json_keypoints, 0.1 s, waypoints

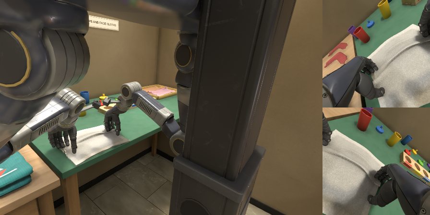R 442 -165 20, -7 4 -100, 100 -1 -7, 54, tips 15 12 124, 21 81 125, 4 82 125, -13 82 122, -28 83 109. L 440 38 20, -6 -4 -100, -100 1 6, 54, tips 15 -12 124, 21 -81 125, 4 -81 125, -12 -82 122, -28 -84 110. Base. Camera -198 297 417, 58 -74 -33, -77 -63 7
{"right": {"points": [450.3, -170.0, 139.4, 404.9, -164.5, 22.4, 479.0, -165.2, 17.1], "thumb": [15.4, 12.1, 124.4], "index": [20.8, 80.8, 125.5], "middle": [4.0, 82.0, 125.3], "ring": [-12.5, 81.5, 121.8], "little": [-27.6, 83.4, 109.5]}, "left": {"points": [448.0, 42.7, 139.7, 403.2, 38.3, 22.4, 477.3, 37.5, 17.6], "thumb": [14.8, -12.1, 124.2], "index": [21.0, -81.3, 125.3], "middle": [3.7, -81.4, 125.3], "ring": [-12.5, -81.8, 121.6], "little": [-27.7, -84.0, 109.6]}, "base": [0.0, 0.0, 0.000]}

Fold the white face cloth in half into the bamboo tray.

{"right": {"points": [454.6, -169.1, 137.5, 413.1, -163.6, 20.4, 478.7, -164.2, 15.5], "thumb": [15.4, 16.5, 124.4], "index": [20.8, 75.9, 125.5], "middle": [4.0, 76.9, 125.3], "ring": [-12.5, 76.6, 121.8], "little": [-27.6, 79.5, 109.5]}, "left": {"points": [447.7, 43.1, 139.4, 406.9, 38.5, 21.9, 472.8, 37.8, 17.6], "thumb": [14.8, -16.4, 124.2], "index": [21.0, -76.4, 125.3], "middle": [3.7, -76.4, 125.3], "ring": [-12.5, -76.9, 121.6], "little": [-27.7, -80.1, 109.5]}, "base": [0.2, 0.1, 0.000]}
